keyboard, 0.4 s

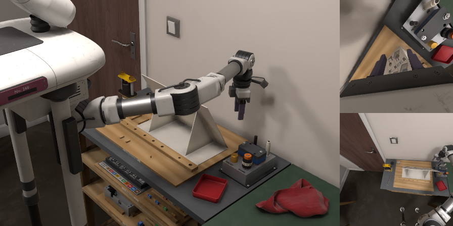R 276 839 1470, 0 100 0, 7 0 -100, 56. Base. Camera 1018, 0 50 87, 100 0 0

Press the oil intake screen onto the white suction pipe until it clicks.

> a62 f2 w72
